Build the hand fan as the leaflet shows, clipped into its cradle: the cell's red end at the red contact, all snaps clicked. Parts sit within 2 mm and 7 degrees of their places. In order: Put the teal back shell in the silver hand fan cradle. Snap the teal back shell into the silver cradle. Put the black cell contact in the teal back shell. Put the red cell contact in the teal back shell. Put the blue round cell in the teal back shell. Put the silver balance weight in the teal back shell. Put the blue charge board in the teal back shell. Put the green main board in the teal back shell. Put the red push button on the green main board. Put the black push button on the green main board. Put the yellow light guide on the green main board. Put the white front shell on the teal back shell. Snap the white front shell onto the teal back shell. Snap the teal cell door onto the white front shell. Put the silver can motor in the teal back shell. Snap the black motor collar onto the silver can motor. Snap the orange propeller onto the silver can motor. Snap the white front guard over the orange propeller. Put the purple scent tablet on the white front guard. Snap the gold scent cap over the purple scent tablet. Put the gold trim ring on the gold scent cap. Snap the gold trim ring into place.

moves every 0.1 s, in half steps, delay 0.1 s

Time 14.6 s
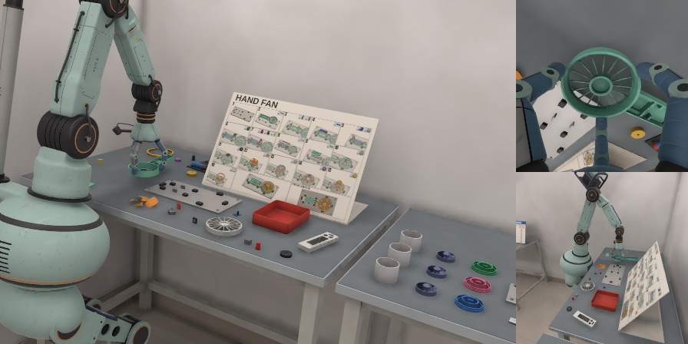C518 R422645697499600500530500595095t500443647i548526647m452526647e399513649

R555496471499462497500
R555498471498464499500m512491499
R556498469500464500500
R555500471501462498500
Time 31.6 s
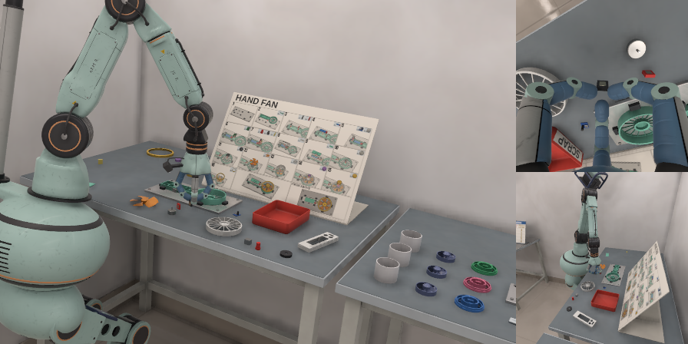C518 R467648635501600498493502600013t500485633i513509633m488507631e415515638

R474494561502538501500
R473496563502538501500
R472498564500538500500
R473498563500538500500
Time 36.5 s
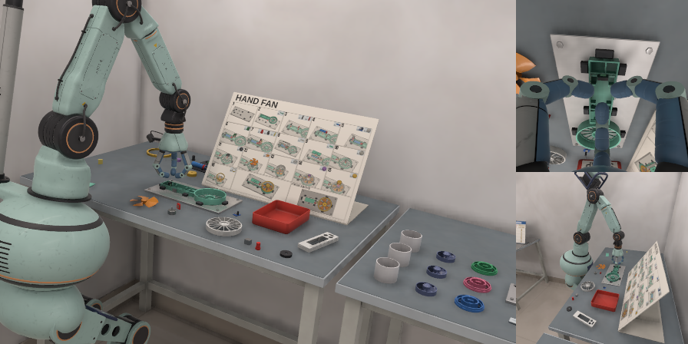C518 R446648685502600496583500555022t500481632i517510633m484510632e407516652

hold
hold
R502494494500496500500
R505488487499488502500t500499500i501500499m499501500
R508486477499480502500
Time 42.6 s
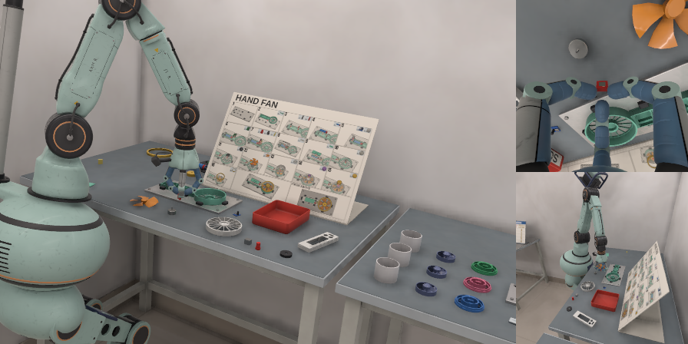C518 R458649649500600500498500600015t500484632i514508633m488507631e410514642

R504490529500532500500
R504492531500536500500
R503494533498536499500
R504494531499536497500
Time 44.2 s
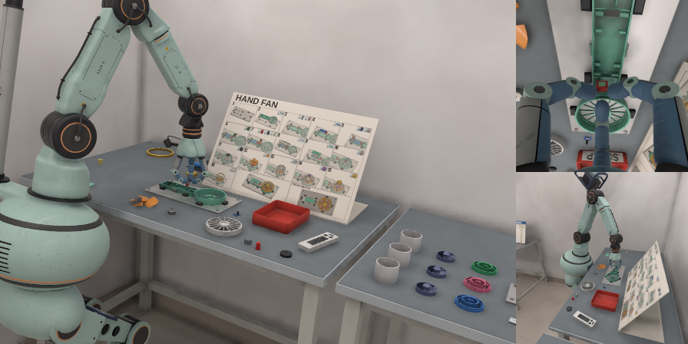C518 R461649675502600496584500554015t500484632i514508633m488507631e413517650

hold
hold
R500500500
hold
R500502500500502500500
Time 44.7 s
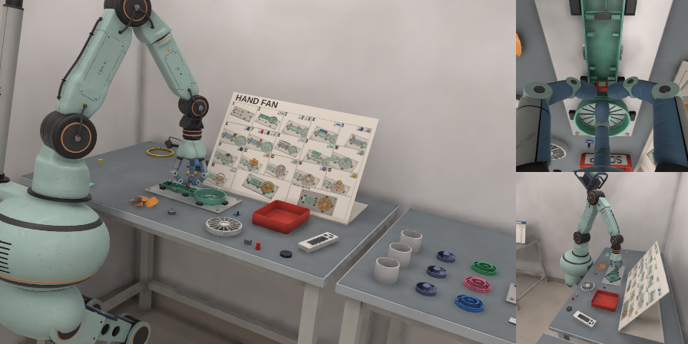C518 R461650676502600496586500551015t500484632i514508633m488507631e414518652

R500506500501506496500
R501510498502508494500
R499510497
R498512499
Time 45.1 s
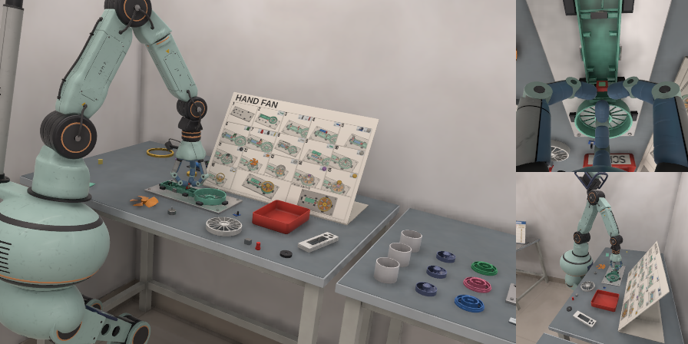C518 R461651676505600497588497547015t500484632i514508633m488507631e414518652

R500512500
R500510500
R500506500
R500504500
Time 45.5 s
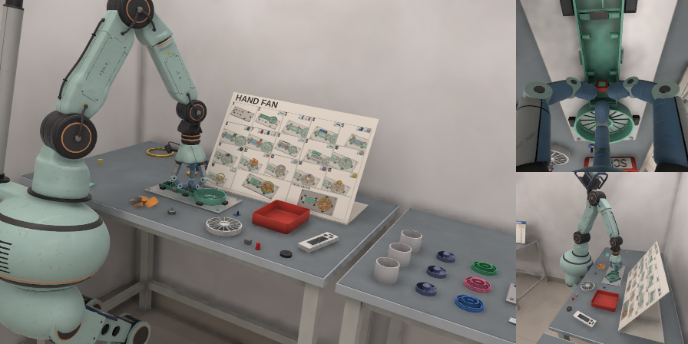C518 R461654676505600497588497547015t500484632i514508633m488507631e415519653

hold
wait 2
Rt500501500i499499500
Rt500501500i499500500
Rt500498500i502501500m498501500
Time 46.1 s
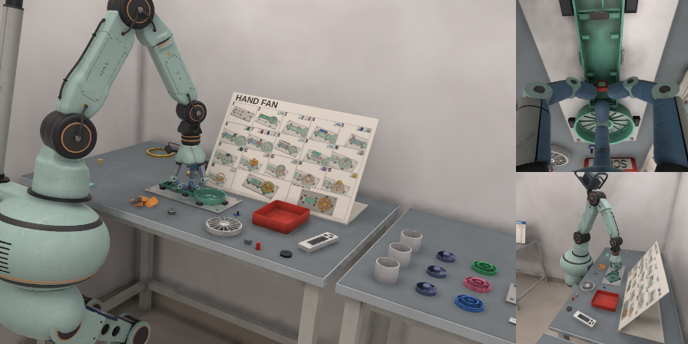C518 R461654676505600497588497547015t500484632i514508633m488507631e416519653

Rt500496500i503502500m497502500
Ri503501500
Rt500498500m497501501
Rm498501501
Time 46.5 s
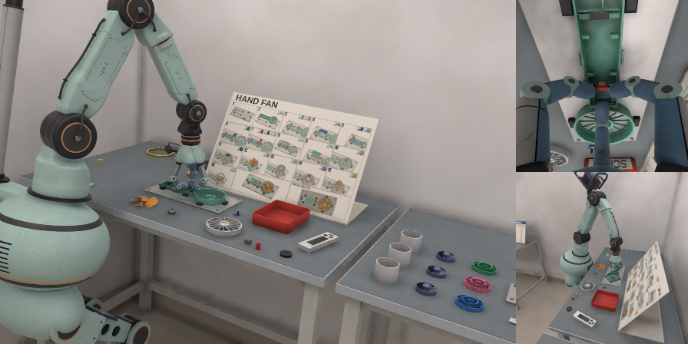C518 R461654676505600497588497547020t500481632i516509633m485509631e416519653

hold
hold
R500496500
R500490500
R500484500
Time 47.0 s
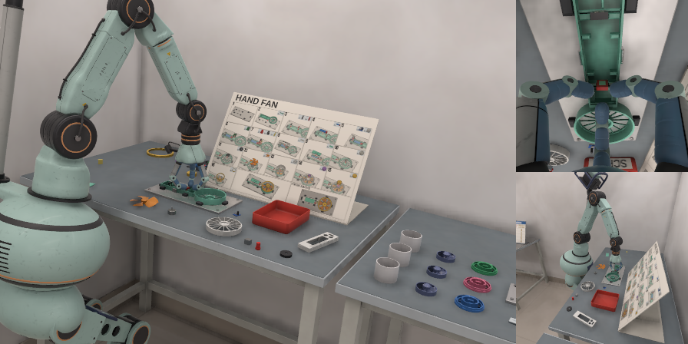C518 R461654676505600497588497547022t500481632i517509633m484509632e415519653

R500478500
R500474500
R500480500
R500490500
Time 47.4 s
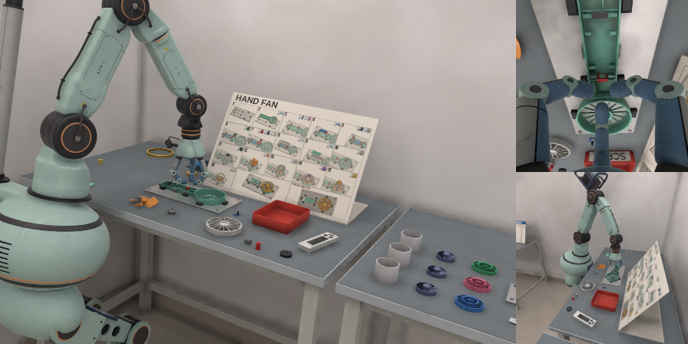C518 R461649676505600497588497547022t500481632i517509633m484509632e413517651

hold
hold
R492494516500504500500
R483486536502510501500t500494500i505503499m495503500
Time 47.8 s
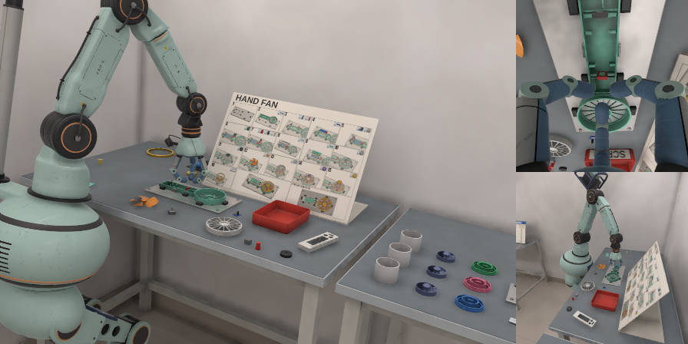C518 R461648676505600497588497547022t500481632i517509633m484509632e412517650

R474486561502516501500t500493500i506504499m493504500
R468490578502520501500i505504500
R469496593502522501500
R474498601503524503500
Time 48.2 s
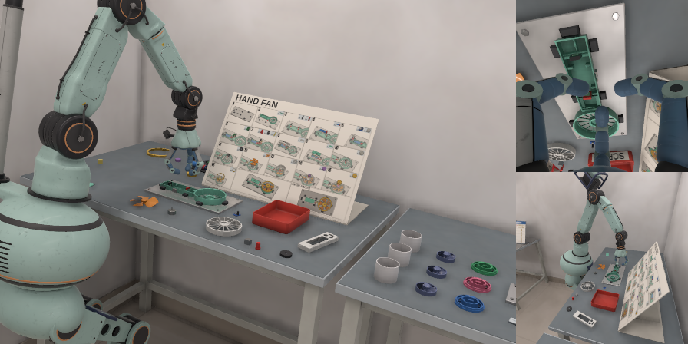C518 R455645691504600498594497535035t500474632i522513632m478513632e409517653

R483500606503526503500
R490502609504526501500
R500506611504526501500
R512508608503526503500
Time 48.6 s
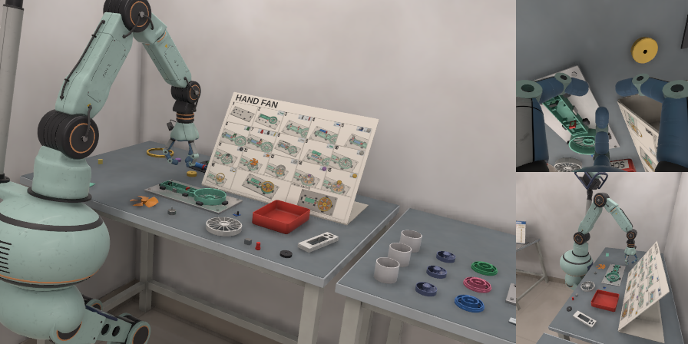C518 R452646714503600498599497517037t500474632i522513633m477513632e412522662

R523510608503526503500
R531512603504526501500
R535514591502524501500
R534514576502520501500
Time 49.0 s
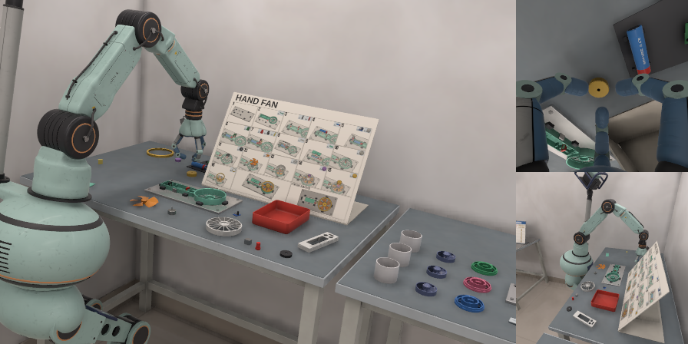C518 R457648736501600499600499497037t500474632i522513633m477513632e417533676

R527516554502514501500
R519516535502508501500
R509510516503504499500
hold
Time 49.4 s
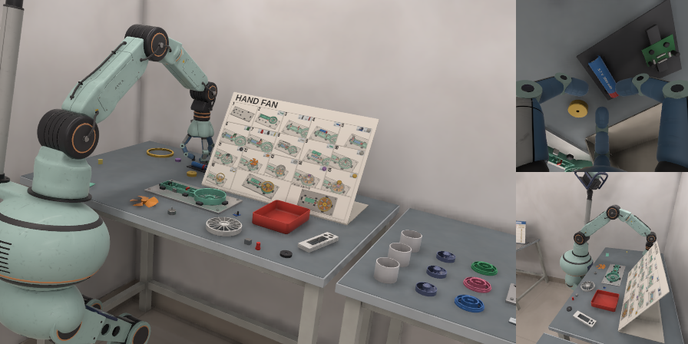C518 R462651747500600499599500488037t500474632i522513633m477513632e422544684

hold
hold
R500512500
R497522501
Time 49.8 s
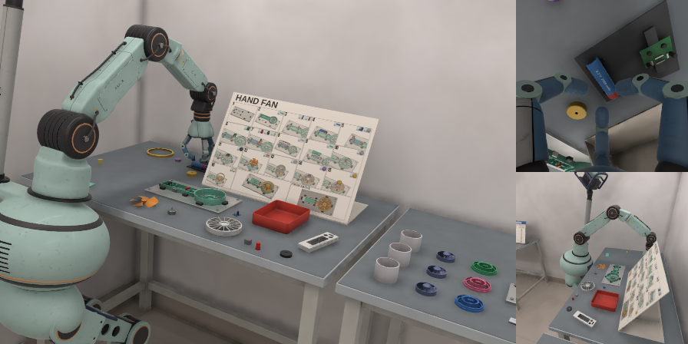C518 R462651747501600500599499487037t500474632i522513633m477513632e422544684

R497524503
R497520501
R498516499
R500512500
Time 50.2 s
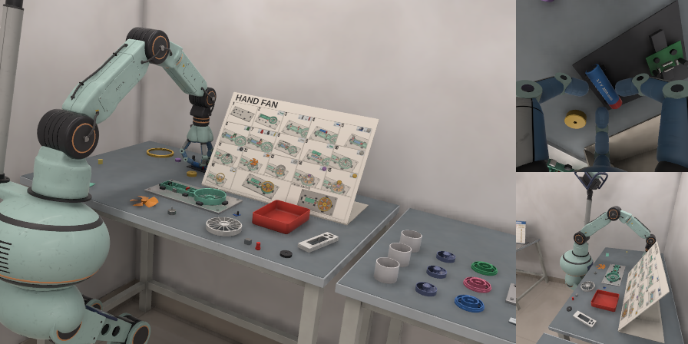C518 R462656747501600499599499487037t500474632i522513633m477513632e422546685

R502508501
R500504500
R500502500
hold
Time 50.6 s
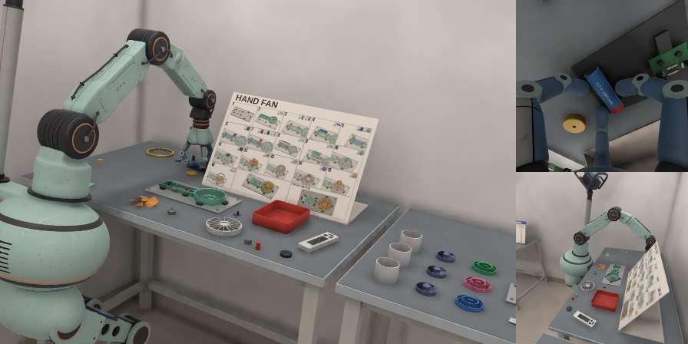C518 R462658747501600500599499487037t500474632i522513633m477513632e423547686

Rt500507500i495497500m505497500
Rt500512500i490494500m510494500
Ri490494500m510494500
Rt500500499i498499499m501499499
Rt500499498i499499497m499501498
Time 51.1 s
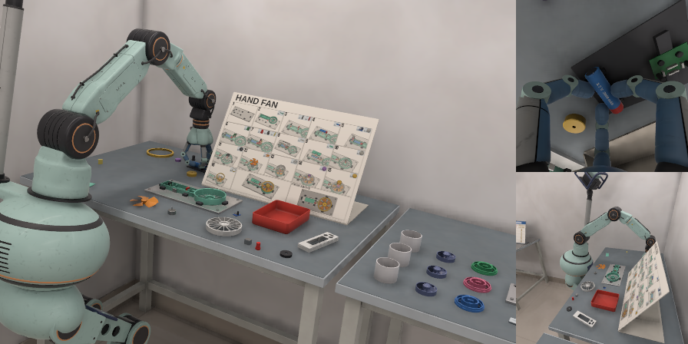C518 R462658747501600500599499487022t500482633i517510634m484509633e423547686

hold
Rt500503499i497498498m502500499
Rm503499500
hold
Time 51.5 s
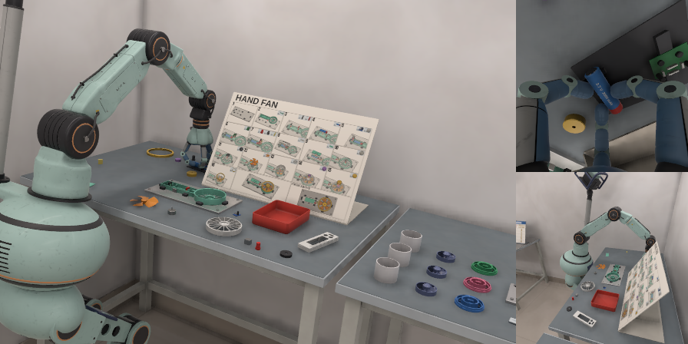C518 R462658747501600500599499487023t500480632i517510632m483510631e423547686

hold
Ri497498499
R500498500
R500494500
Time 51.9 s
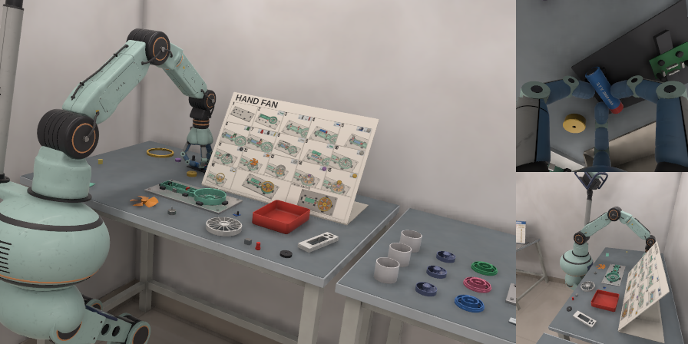C518 R462658747501600500599499487021t500482632i517510632m484508632e423547686

R500488500
R500484500
R500482500
R500482500
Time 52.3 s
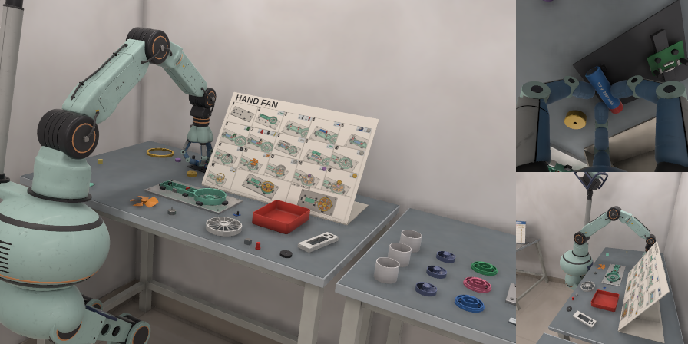C518 R462656747501600500599499487021t500482632i517510633m484508632e422546685

R500486500
R500490500
hold
hold
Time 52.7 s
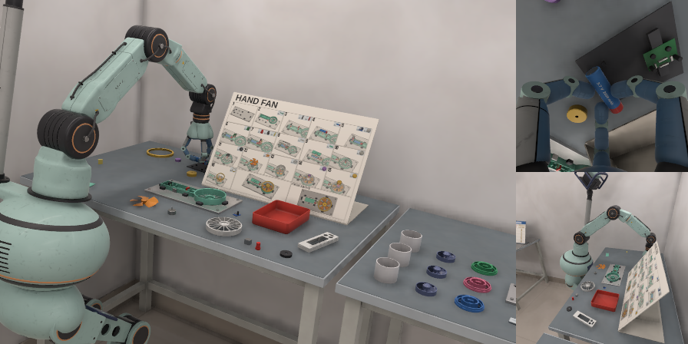C518 R462653747501600500599499487021t500482632i517510633m484508632e422544684

hold
R497490484500498500500
R495482466500496500500
R491482442500496500500
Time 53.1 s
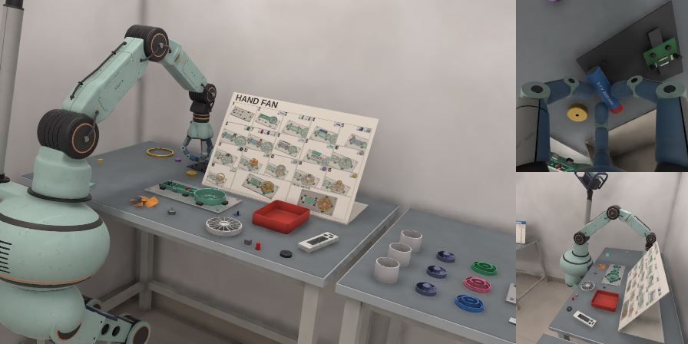C518 R461652746501600500599499488021t500482632i517510633m484508632e421543683

R487486423500496500500
R486488410500494500500
R485490405500494500500
R486492403498494499500
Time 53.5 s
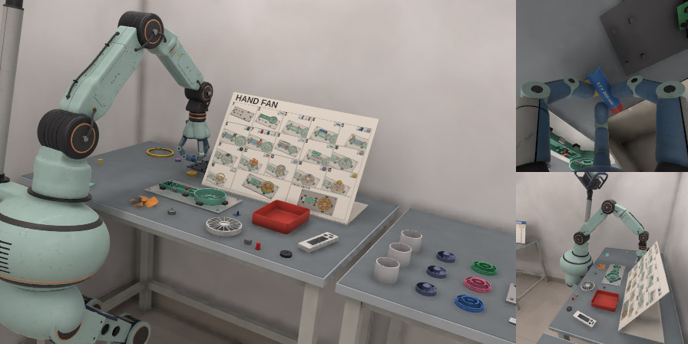C518 R459648731501600500600499492021t500482632i517510633m484508632e418533674

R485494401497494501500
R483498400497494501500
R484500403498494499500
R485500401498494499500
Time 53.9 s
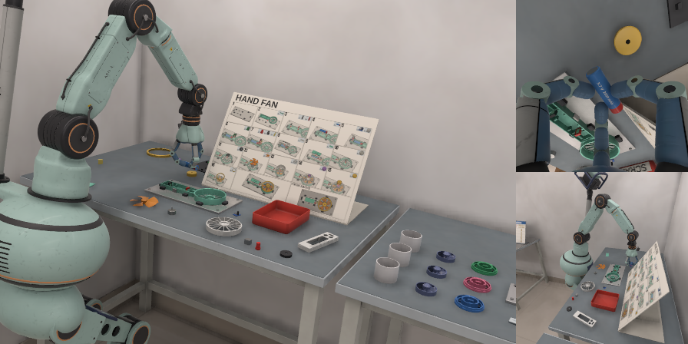C518 R455647710501600500600499496021t500482632i517510633m484508632e414523663

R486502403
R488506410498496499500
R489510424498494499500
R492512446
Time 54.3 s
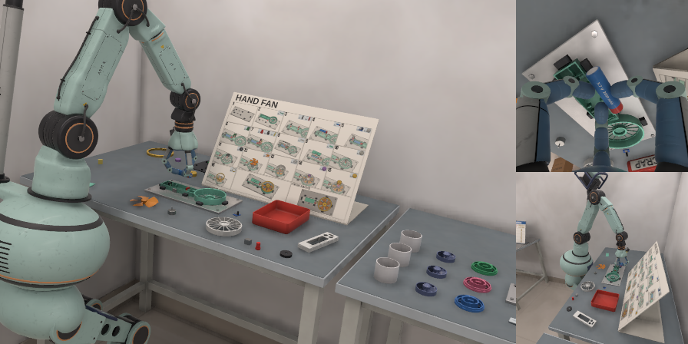C518 R452648689502600500600498500021t500482632i517510633m484508632e410517653

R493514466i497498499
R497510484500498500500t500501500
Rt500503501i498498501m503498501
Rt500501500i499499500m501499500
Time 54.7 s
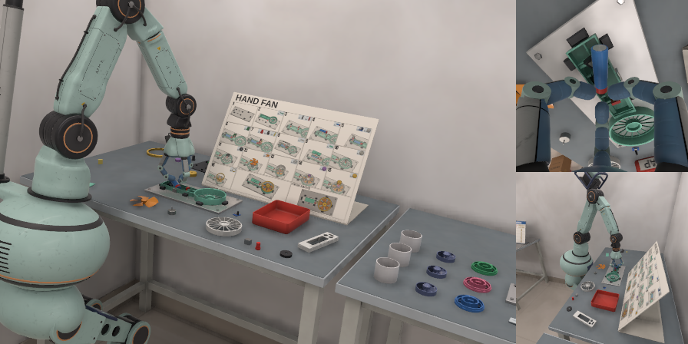C518 R451650681502600500600498502017t500483631i514508631m485509631e409516651

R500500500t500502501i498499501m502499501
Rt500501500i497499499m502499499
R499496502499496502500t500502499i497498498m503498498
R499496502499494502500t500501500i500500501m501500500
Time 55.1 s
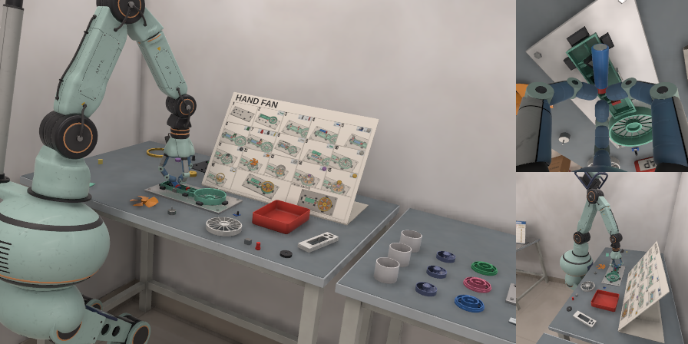C518 R451650680502600500600498503012t500486632i512507632m488507632e409516651

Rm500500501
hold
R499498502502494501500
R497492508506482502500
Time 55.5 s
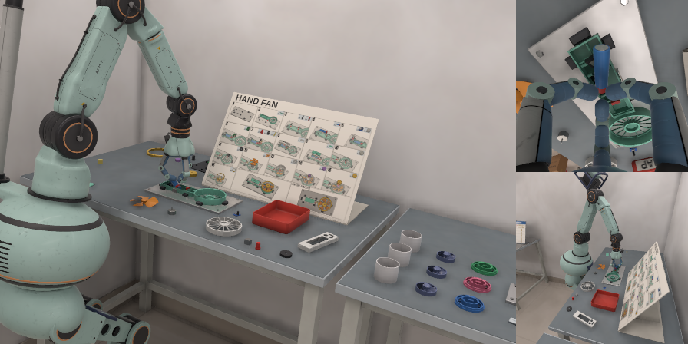C518 R451650681501600500600499505011t500486632i512507633m488507632e409516651

R496488511508470503500t500490500i508505499m491505500
R495488513509466505500i509505499
R495492513509466505500
R495494515509466503500i504502500
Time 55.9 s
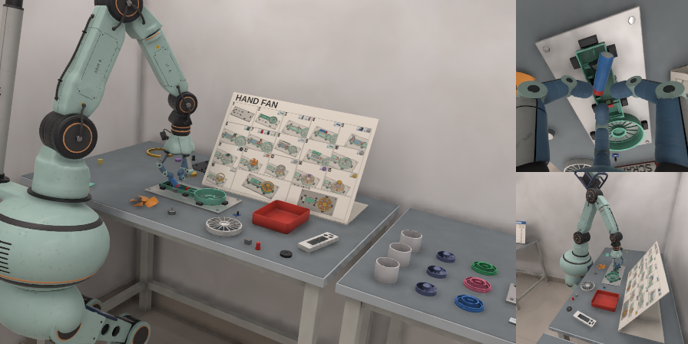C518 R450648683497600505596501527027t500478632i518511632m482511632e408516649

R495496513508468503500
R496500511508472503500
R497502509508476503500
R498504506506482502500
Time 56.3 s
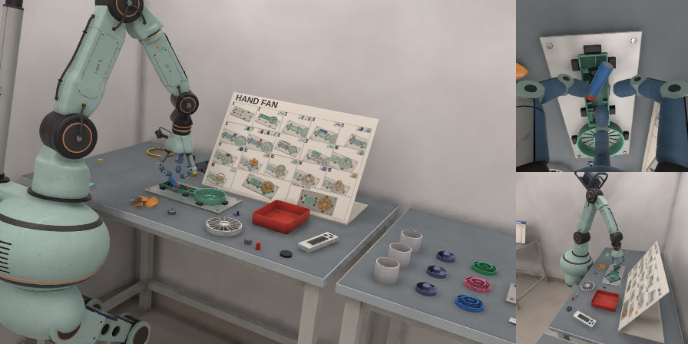C518 R449647686494599510588501548031t500476632i520512632m479512632e409516649

R499504504502490501500
hold
R500502500
hold
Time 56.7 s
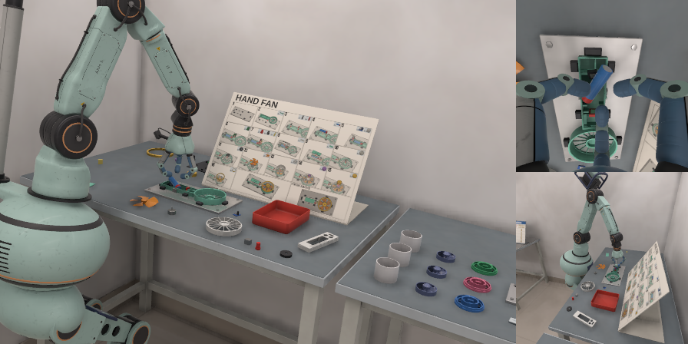C518 R448648687493599511584500554031t500476632i520512632m479512632e409516650

hold
R500510500
R498520499503500499500
R498522499
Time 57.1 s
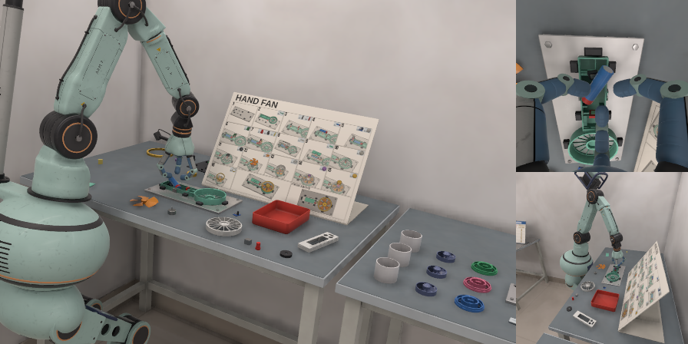C518 R448649687493599511584500554031t500476632i520512632m479512632e410516651

R501520498
R502516501
R500512500
R500508500
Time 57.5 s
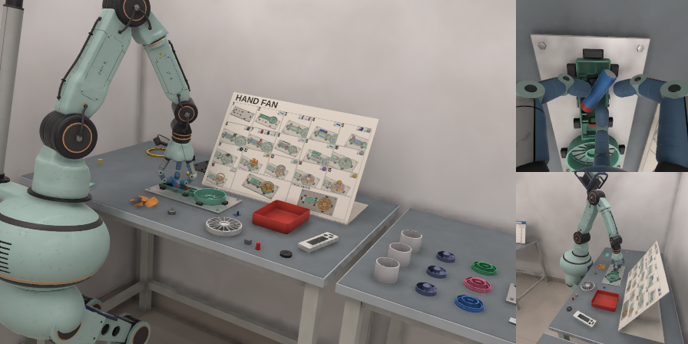C518 R448653687493599512584499553031t500476632i520512632m479512632e413518652

R500504500
R500502500
Rt500505500i495497500m505497500
Ri492495500m509495500
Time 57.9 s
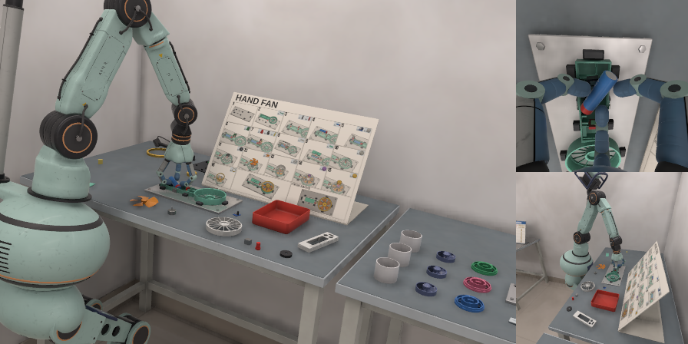C518 R448654686493599512584499554031t500476632i520512632m479512632e413519653

Rt500505500i496498500m504498500
Rt500501500i496498500m504497500
Ri499499499m501498499
Rt500500499i498498498m502497498
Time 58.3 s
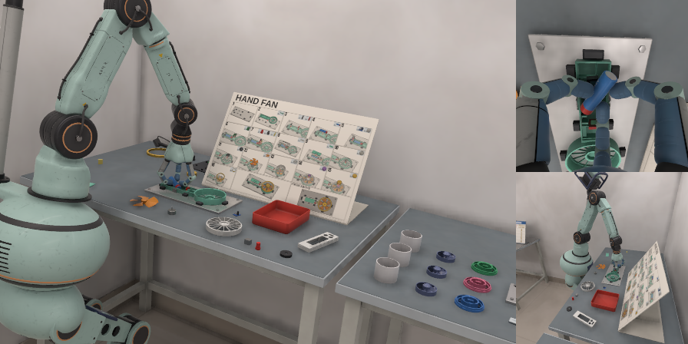C518 R448654686493599512584499554021t500480633i515510633m485510633e413519653

Rt500502499i497498498m503497498
hold
hold
hold
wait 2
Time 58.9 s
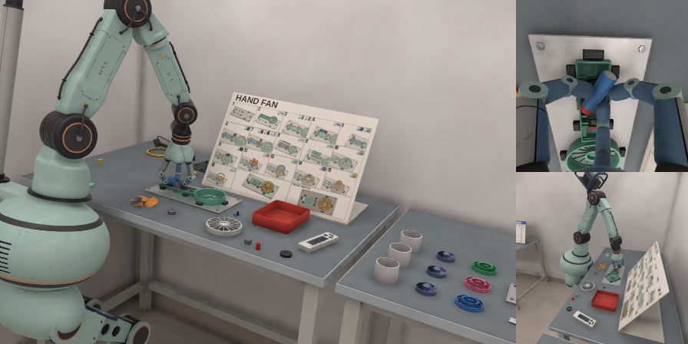C518 R448654686493599512584499554019t500480632i513509632m487510632e413519653

R500500500i500497500
R500498500
R500494500
R500490500
R500484500
R500480500m500497499
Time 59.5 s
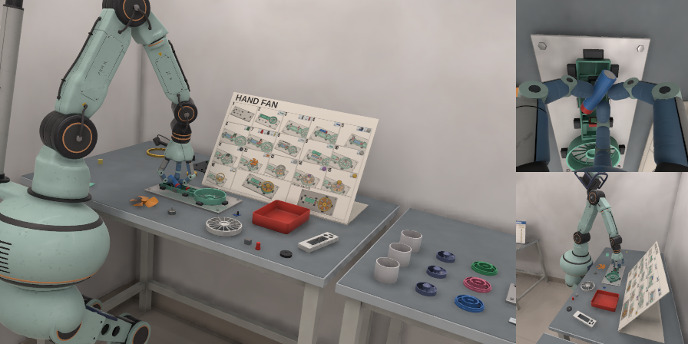C518 R448653686493599512585499553019t500480633i513509632m487509632e413518652

R500480500
R500486500
R500492500
hold
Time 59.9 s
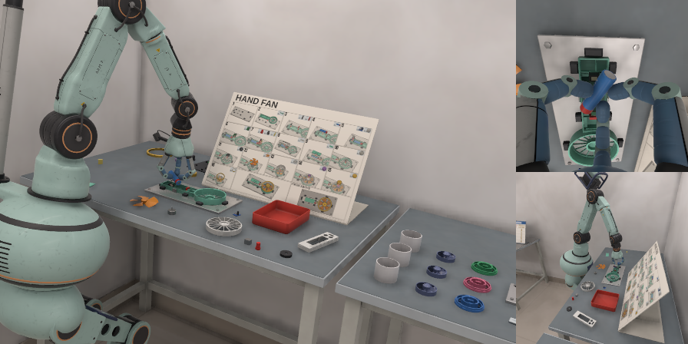C518 R448649686493599512585499553019t500480633i513509632m487509632e410516650

R500498500
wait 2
R503498499498494499500
R503496497496486494500
R505496498493478491500
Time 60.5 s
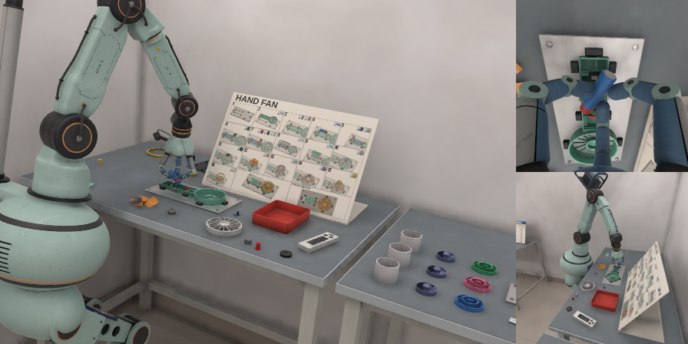C518 R448649686493599512584499555019t500480633i513509632m487509632e410516650

R506498496493472491500
R504500495493474491500
R504502495494478494500
R504502495494480494500
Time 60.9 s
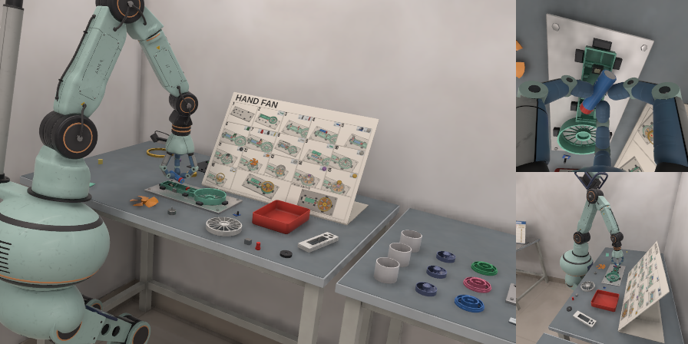C518 R450648685498600506572497569019t500480633i513509632m487509632e409516650

R503502497494480494500
R503504497492478493500
R506506496490476492500
R506506496491480495500
